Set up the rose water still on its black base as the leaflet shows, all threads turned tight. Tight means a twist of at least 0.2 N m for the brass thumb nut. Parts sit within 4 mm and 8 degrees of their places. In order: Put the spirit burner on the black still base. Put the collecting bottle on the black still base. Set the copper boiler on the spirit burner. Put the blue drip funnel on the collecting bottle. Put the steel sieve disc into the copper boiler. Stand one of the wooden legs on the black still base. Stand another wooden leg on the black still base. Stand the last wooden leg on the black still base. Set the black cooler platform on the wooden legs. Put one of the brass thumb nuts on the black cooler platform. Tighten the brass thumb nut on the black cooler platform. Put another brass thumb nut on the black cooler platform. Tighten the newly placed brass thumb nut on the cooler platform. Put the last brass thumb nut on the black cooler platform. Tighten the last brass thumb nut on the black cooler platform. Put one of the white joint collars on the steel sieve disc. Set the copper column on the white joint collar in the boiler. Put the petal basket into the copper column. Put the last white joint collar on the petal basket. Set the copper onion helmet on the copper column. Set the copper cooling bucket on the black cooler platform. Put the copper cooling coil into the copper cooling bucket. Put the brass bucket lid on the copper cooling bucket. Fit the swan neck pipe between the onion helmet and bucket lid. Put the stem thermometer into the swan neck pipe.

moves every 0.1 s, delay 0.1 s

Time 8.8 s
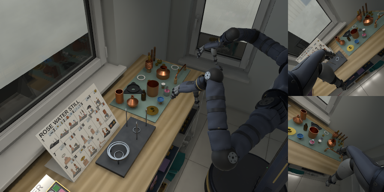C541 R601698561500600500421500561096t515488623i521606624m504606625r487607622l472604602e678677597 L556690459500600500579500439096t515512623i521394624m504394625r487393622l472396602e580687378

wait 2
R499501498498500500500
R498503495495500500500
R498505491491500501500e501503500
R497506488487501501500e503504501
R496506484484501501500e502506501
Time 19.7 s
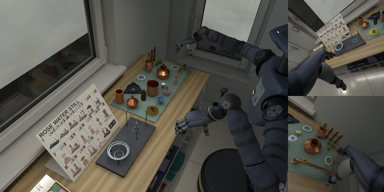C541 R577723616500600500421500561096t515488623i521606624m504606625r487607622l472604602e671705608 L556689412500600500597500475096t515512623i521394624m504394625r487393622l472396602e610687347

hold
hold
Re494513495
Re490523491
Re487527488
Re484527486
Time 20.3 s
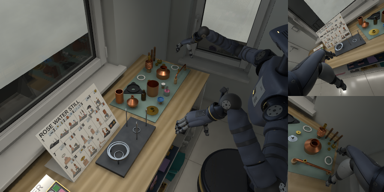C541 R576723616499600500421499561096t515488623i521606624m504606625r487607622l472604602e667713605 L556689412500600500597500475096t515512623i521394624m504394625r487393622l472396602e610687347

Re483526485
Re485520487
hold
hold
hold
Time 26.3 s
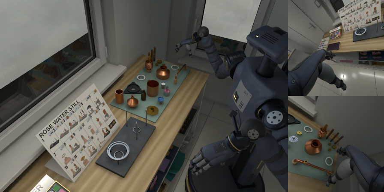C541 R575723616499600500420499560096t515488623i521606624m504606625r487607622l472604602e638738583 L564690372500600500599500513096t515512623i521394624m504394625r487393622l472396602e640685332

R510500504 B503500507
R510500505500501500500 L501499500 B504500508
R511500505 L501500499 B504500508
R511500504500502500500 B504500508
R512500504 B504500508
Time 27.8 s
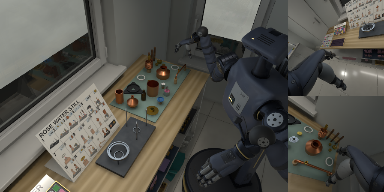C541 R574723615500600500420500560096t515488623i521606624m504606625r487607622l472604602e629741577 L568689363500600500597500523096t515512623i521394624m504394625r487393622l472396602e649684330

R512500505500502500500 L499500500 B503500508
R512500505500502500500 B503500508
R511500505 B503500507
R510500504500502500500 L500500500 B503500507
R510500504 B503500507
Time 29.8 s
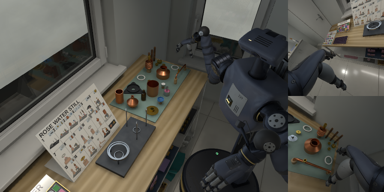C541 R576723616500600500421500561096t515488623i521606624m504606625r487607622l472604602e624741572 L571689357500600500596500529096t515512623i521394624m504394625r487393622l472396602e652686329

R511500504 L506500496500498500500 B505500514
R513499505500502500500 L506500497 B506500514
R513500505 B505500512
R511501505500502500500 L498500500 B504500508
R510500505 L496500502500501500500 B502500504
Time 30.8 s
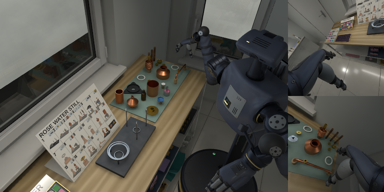C541 R576723616500600500421500561096t515488623i521606624m504606625r487607622l472604602e621741570 L573689353500600500594500534096t515512623i521394624m504394625r487393622l472396602e654687329

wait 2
Ri499500500m500495500r500499500
Ri497500500m500471496r500482501l500494503
Ri496500500m501447477r501452490l503467506
Ri496500500m502449460r502439461l507441489
Ri497500500m502471457r502459450l507445460
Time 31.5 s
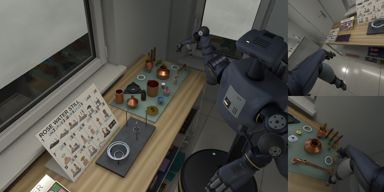C541 R576723616500600500421500561080t515488623i518605624m505561611r488568617l474580609e621741570 L573689353500600500594500534096t515512623i521394624m504394625r487393622l472396602e653687329

Rm501491473r501485460l502473456
Rm500499490l501496471
Rm500500497l501501492
R500499501t500503501i500497501r501500498l501500496
R497495504500501500500t500511501i500489501e504494506
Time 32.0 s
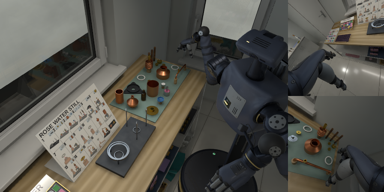C541 R576723616500600500421500561071t515488623i515604624m506544575r490540568l479539562e621741570 L573689353500600500594500534096t515512623i521394624m504394625r487393622l472396602e653687329

R492490510500503500500t500511501i500488501r500500499e510486512
R485485519500507500500t500512500i500489500e514475520
R478483527500511500500t500511500i500490500e515466526
R471489531500513500500t500512500i500490500e511464526
R466499532500515500500t500511500i500491500m500500499r500500499e498473521
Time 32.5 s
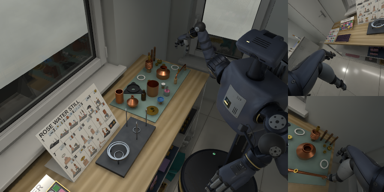C541 R569716626500600500429500570044t515506624i515585626m506544574r490540566l479539560e627726581 L573689353500600500594500534096t515512623i521394624m504394625r487393622l472396602e654687329

R465512530501517500500t500501500i500499500m500499500e486487513
R465522526501517501500t500505500i500494500e481496507
R467529523501517501500t501520497i502479496m500500498r500501498l500501498
R469533522501517500500t500502500i500497500m500501500r500501500l500501500
R471535522501517500500t500494500i499509500m500500501r500500501l500500501
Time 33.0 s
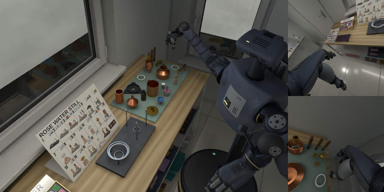C541 R550726641500600499454501589017t516523623i517567624m506543573r490540565l479539558e618722586 L573689353500600500594500534096t515512623i521394624m504394625r487393622l472396602e654687329

R472536522501515501500m500500501
R476537519500513501500e477506499
R481536515500511500500
R487529509501507500500
R494520504501504500500
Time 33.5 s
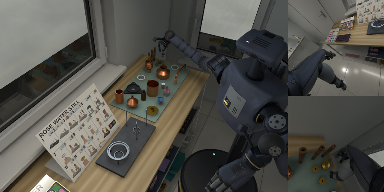C541 R537746651501600499477501597034t515513624i515581625m506544574r490540566l479539560e607724586 L573689353500600500594500534096t515512623i521394624m504394625r487393622l472396602e654687329

R498511501
hold
R500501500
hold
hold
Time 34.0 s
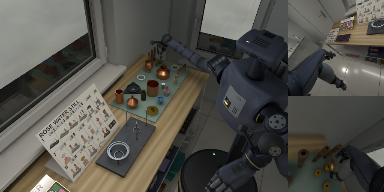C541 R536750652500600500479500598035t515513624i515581625m506544574r490540566l479539560e606725586 L573689353500600500594500534096t515512623i521394624m504394625r487393622l472396602e654687329

R501506499
R502513499
R502519499
R501521500
R501518500
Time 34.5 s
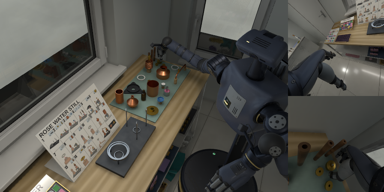C541 R537757652500600500479500598035t515513624i515581625m506544574r490540566l479539560e607728584 L573689353500600500594500534096t515512623i521394624m504394625r487393622l472396602e654687329

R500512500
R500506500
hold
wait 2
Rt500506500i500495500
hold
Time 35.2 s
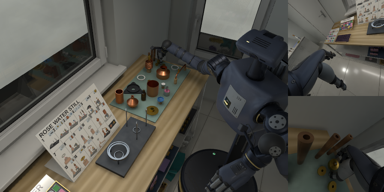C541 R537761652500600500479500598034t515513624i515581625m506544574r490540566l479539560e608729583 L573689353500600500594500534096t515512623i521394624m504394625r487393622l472396602e654687329

Ri500495500
Rt500504500i500496500
Ri500496500
Rt500504500i500496500
Rt500504500i500496500
Rt500499500i500501500
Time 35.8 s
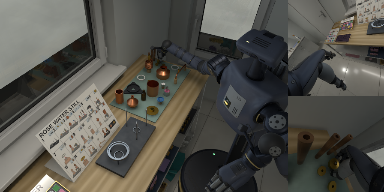C541 R537761652500600500479500598023t516520624i515573625m506544574r490540566l479539560e608729583 L573689353500600500594500534096t515512623i521394624m504394625r487393622l472396602e654687329

Rt500504499i501496499r500500499l500500499
Rt500510498i501490498m500500497r500500497l501500497
Rt500514497i501486497
Rt501513498m500500497r500500497l501501497
R500497499t501514497m500500497r500500497
R500489500m500500497r500500497l500500498
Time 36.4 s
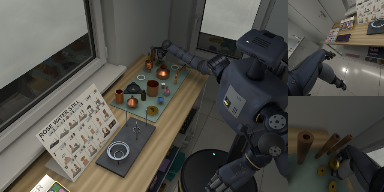C541 R537760652500600500479500598021t515522624i515571625m506544570r490540562l479540556e608729583 L573689353500600500594500534096t515512623i521394624m504394625r487393622l472396602e654687329

R500483500m500500497r500500497l500500498
R500482500m500500497r500500497l500500498
R500487500
R499493500i502487498m500500497r500501498l500501498
R500498500
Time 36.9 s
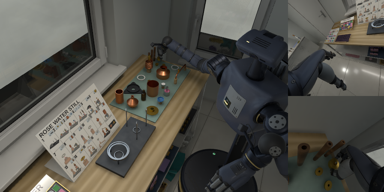C541 R537753652500600500479500598021t515522624i515572625m506544565r490540558l479540553e607727584 L573689353500600500594500534096t515512623i521394624m504394625r487393622l472396602e654687329

hold
Rt501513498i501486497m500501498r500501499l500501499
R500496500
R500487500500499500500e502494504
R499474498500497501500r499501499e502490507
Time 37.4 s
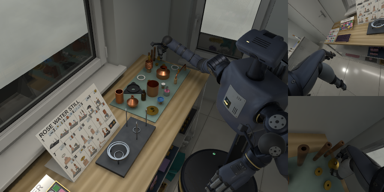C541 R537751652500600500479500598021t515522624i515571625m506545563r490541557l478542551e607726585 L573689353500600500594500534096t515512623i521394624m504394625r487393622l472396602e654687329

R499460495500495500500
R497452490500494500500
R494450483500493500500
R492455474500493500500
R489463464500493500500
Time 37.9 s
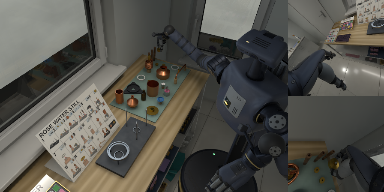C541 R534726644499600500468500595021t515522624i515571625m506545563r490542556l478542551e605719589 L573689353500600500594500534096t515512623i521394624m504394625r487393622l472396602e653687329

R487475456500492499500e496494503
R484488451500491499500e498498501
R483499448499491500500e498503498
R483507448499491500500
R483512449499491500500
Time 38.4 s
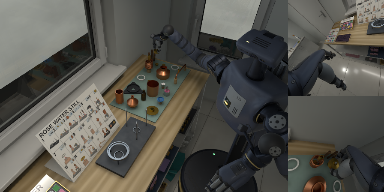C541 R526721617500600501453499588021t515522624i515571625m506545563r490542556l478542551e603719589 L573689353500600500594500534096t515512623i521394624m504394625r487393622l472396602e654687329

R483514449499490500500
R481514449499490500500
R480513449499490500500e490498501
R478511450499490500500e487494503
R477510451499490500500e482491503
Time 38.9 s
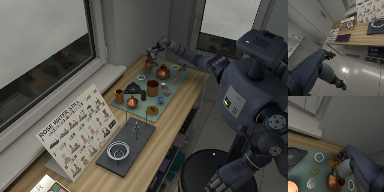C541 R515728590500600501437499578021t515522624i514571625m506545563r490542556l478542551e599720589 L573689353500600500594500534096t515512623i521394624m504394625r487393622l472396602e653687329

R475508451499490500500
R474507451499490500500
R473505451499489501500
R471504452499489501500
R473503458499490500500e468463504
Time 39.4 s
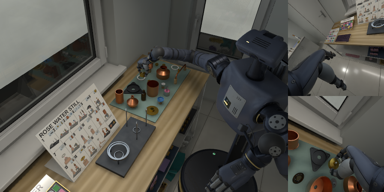C541 R501731563500600501423500564021t515522624i514571625m506545563r490542556l478542551e583709591 L573689353500600500594500534096t515512623i521394624m504394625r487393622l472396602e653687329

R480502470499493500500e476462504
R485501478499495501500e482462503
R486500481499496501500e483470500
R486500483499496501500e484495494
R481500476499495500500e478531483
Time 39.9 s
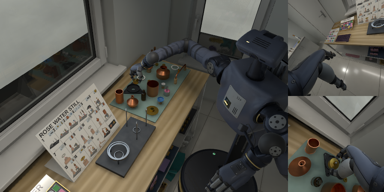C541 R492732550500600501417500556021t515522624i514571625m506545563r490542556l478542551e572693591 L573689353500600500594500534096t515512623i521394624m504394625r487393622l472396602e653687329

R476501466499493500500e469543472
R472500459500491501500e465536466
R472500455500490501500e465528463
R475500450500490500500e466522461
R478500449500490500500
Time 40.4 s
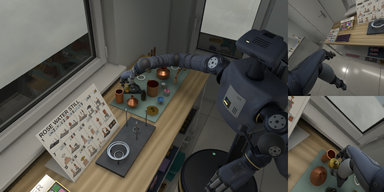C541 R478733527501600500409501541021t515522624i514571625m506545563r490542556l478542551e553712572 L573689353500600500594500534096t515512623i521394624m504394625r487393622l472396602e654687329

R480501449500491501500
R483502449500491501500
R487502448500491501500
R491502446499491501500
R494503445499492501500
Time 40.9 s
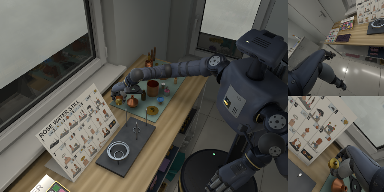C541 R469734498500600500403500524021t515522624i514571625m506545563r490542556l478542551e540717550 L573689353500600500594500534096t515512623i521394624m504394625r487393622l472396602e654687329

R497503446500492500500
R500503446500492500500
R503503446500493501500e489499465
R505504446500493501500
R505505446499493500500
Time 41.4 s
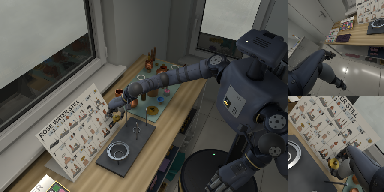C541 R469736468500600501401499510021t515522624i514571625m506545563r490542556l478542551e533718530 L573689353500600500594500534096t515512623i521394624m504394625r487393622l472396602e653687329

R506506445499494500500
R506506446500495500500
R507508448500495500500
R506510451499495501500
R505513460499496501500
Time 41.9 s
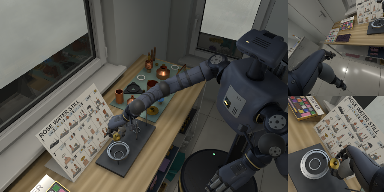C541 R472740438500600500400500500021t515522624i514571625m506545563r490542556l478542551e532717507 L573689353500600500594500534096t515512623i521394624m504394625r487393622l472396602e653687329

R503514474500497500500
R501511487
R500505496
Re499499503
hold
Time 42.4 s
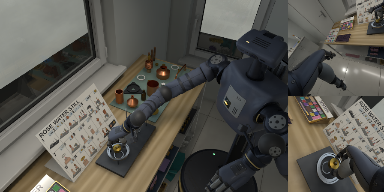C541 R473745431500600500400500497021t515522624i514571625m506545563r490542556l478542551e533717502 L573689353500600500594500534096t515512623i521394624m504394625r487393622l472396602e653687329

hold
R502505501498500499500
R504511502497500498500
R503516502
R501517501
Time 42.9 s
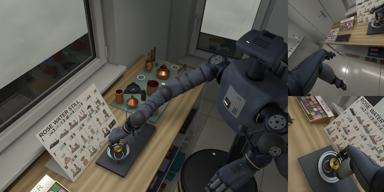C541 R474749431502600498400502497021t515522624i514571625m506545563r490542556l478542551e534720503 L573689353500600500594500534096t515512623i521394624m504394625r487393622l472396602e653687329

R501515500
R501513500
R500507500
hold
hold
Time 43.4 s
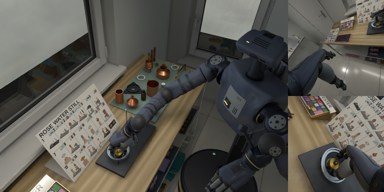C541 R474754431502600498400502497021t515522624i514571625m506545563r490542556l478542551e535722504 L573689353500600500594500534096t515512623i521394624m504394625r487393622l472396602e653687329

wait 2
R500501500
R500503500t500513497i503486497r500501500
R500505500
R500504501
R500503501
R500503500
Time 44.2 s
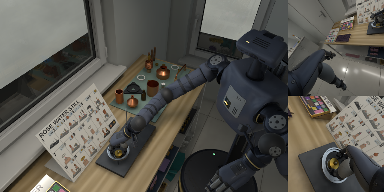C541 R474756431502600498400502497021t514522624i516571626m506545563r490543556l478542551e536723504 L573689353500600500594500534096t515512623i521394624m504394625r487393622l472396602e653687329

R501503500
R501503500
R500503500
hold
Rt503513498i501486497
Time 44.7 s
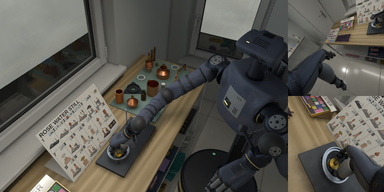C541 R474757431501600498400501497021t514522624i516571626m506545563r490543556l478542551e536723504 L573689353500600500594500534096t515512623i521394624m504394625r487393622l472396602e653687329

hold
hold
Rt501507499i501493499
Rt499500500i501500500
Rt499499500i500502500
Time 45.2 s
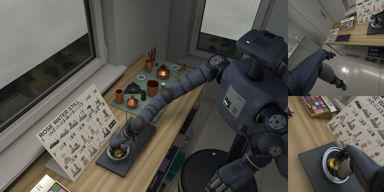C541 R474757431501600498400501497022t515521625i516571625m506545563r490543556l478542551e536723504 L573689353500600500594500534096t515512623i521394624m504394625r487393622l472396602e653687329

Rt499498500i500503500
hold
hold
Rt499497499i500504500
hold
Rt499496499
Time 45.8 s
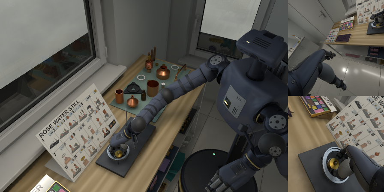C541 R474757431501600498400501497022t515521624i516572625m506545563r490543556l478542551e536723504 L573689353500600500594500534096t515512623i521394624m504394625r487393622l472396602e653687329

Ri500505500
Rt498494500i501506500
hold
Rt498493500i501507500
hold
Rt498492499i501508500
Rt497492499
Rt497491499i501509500
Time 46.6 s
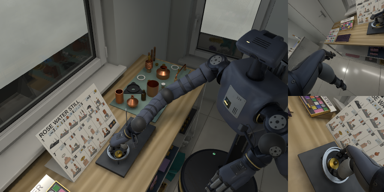C541 R474757431501600498400501497021t515522624i516572625m506545563r490543556l478542551e536723504 L573689353500600500594500534096t515512623i521394624m504394625r487393622l472396602e653687329

Rt497490500
R500502501500499499500t496489500i500510500
Rt496488500
Ri500511500
Rt496487500
Ri501512500
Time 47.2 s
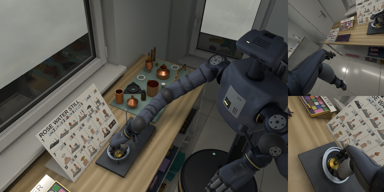C541 R474757431501600497400501497022t515521624i516572625m506545563r490543556l478542551e536723504 L573689353500600500594500534096t515512623i521394624m504394625r487393622l472396602e653687329

Rt496486499
Ri501513500
Rt495485499
Ri501514499
Rt494483499
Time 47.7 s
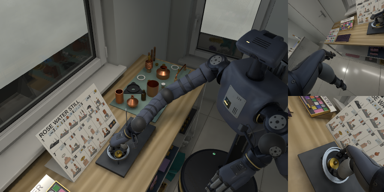C541 R474757431501600497400501497021t515522624i516572626m506545563r490543556l478542551e536723504 L573689353500600500594500534096t515512623i521394624m504394625r487393622l472396602e653687329

Rt494482499i500515499
hold
R500499501t494481499i501516500
R500493501t494480498i501517499
R500483501t494479498
R500472500i501517499
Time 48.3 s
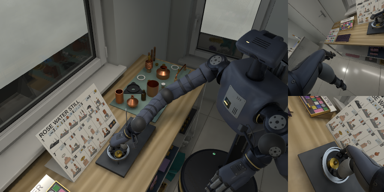C541 R474757431502600498400502497020t515523624i516572626m506545563r490543556l478542551e536723504 L572690352500600500594499534096t515512623i521394624m504394625r487393622l472396602e653687329

R501468500t500492500i499501500m500499511r500497509l501497508
R501481501t505520499i500477497m500499509r500498508l501498507
R500490500t507541492i503459489m500500504r500499503l501500503e496493501
Rt506545484i505459481m500500497r500500497l501501498
Rt500488502i498517504m500500504r500500503l500499502
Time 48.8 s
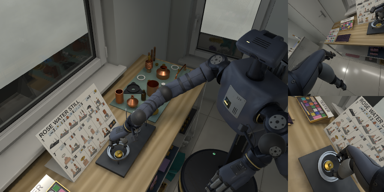C541 R474746431502600498400502497000t516538620i518550618m506544570r490541563l479540557e533718504 L572689353500600500594499534096t515512623i521394624m504394625r487393622l472396602e653687329

Ri496526508m500500502r500501503l500499503
R500500500m500500504r500501503
R500498500r500500501l500500501
R500491500r500499501
R500485500
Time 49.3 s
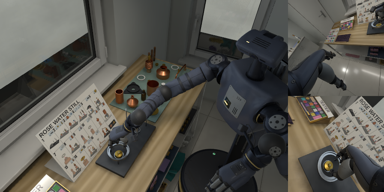C541 R474745431502600498400502497025t515519624i515574626m506543574r490541565l479539559e533718503 L573689353500600500594500534096t515512623i521394624m504394625r487393622l472396602e653687329

R500483500
R500485500
R500491500
hold
hold
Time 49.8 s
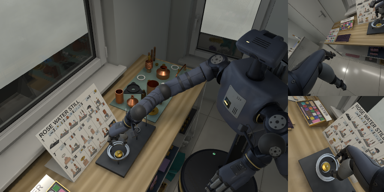C541 R474738431502600498400502497026t515518624i515574626m506543574r490540566l478539559e532715503 L573689353500600500594500534096t515512623i521394624m504394625r487393622l472396602e653687329

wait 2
L500498500e500498500
L500495500e500495500
R500501500e501496502 L500493501e500493500
Re502495502 L500492501e500491500
Re503495502 L500490500e501490500
